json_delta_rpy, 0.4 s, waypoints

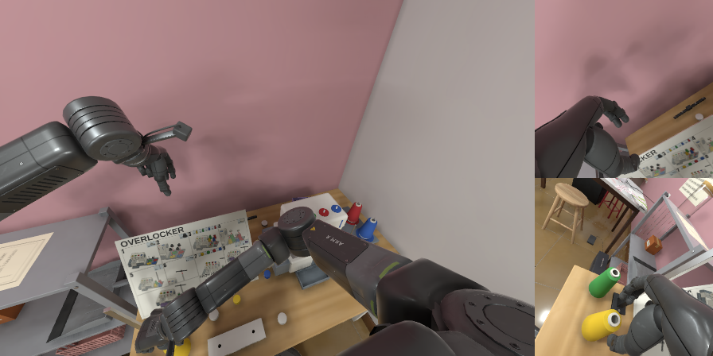R 240 201 135, 0 0 -100, 27 96 0, 58, tips 15 11 124, 24 83 126, 6 83 126, -10 40 66, -21 39 60. L 491 102 468, 0 0 -100, -100 0 0, 52, tips 15 -13 124, 24 -81 126, 6 -81 125, -10 -40 66, -21 -39 59. Base. Camera 72 -26 779, 72 -26 -64, -33 -94 0

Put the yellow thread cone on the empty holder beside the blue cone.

{"right": {"position": {"x": 0.1, "y": -1.1, "z": -34.6}, "rotation": {"roll": 0.1, "pitch": 0.4, "yaw": 0.0}, "grip": 0.45, "thumb": {"thumb_x": 0.1, "thumb_y": 7.2, "thumb_z": 0.0}, "index": {"index_x": 0.0, "index_y": -7.7, "index_z": 0.0}, "middle": {"middle_x": 0.0, "middle_y": -9.5, "middle_z": 0.0}, "ring": {"ring_x": 0.0, "ring_y": -0.1, "ring_z": -0.7}, "little": {"little_x": 0.3, "little_y": 0.0, "little_z": 0.2}}, "left": {"rotation": {"roll": 0.1, "pitch": 0.0, "yaw": 0.0}, "grip": 0.55, "thumb": {"thumb_x": 0.1, "thumb_y": -0.1, "thumb_z": 0.0}, "index": {"index_x": 0.0, "index_y": -0.5, "index_z": 0.0}, "middle": {"middle_x": 0.0, "middle_y": -0.1, "middle_z": 0.0}, "ring": {"ring_x": 0.0, "ring_y": -0.1, "ring_z": 0.2}, "little": {"little_x": 0.3, "little_y": 0.0, "little_z": 0.0}}, "base": {"forward": -0.1, "left": 0.1, "turn_left": 0.0}}
